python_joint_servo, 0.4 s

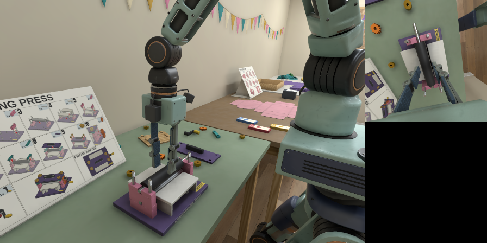R joints -65 31 -33 120 28 37 102, 360 250 913, 0 1 -100, -100 -1 0, 40. Torso joints 385. Base. Camera 43 638 1203, 53 -79 -33, -83 -56 3
arm.servo_j([-1.126, 0.534, -0.574, 2.093, 0.495, 0.646, 1.776])
arm.gripper.move(0.040)
torso.move(0.385)
base.move(0.000, 0.000, 0.000)

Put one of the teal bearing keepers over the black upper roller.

arm.servo_j([-1.112, 0.398, -0.686, 2.163, 0.404, 0.701, 1.803])
arm.gripper.move(0.091)
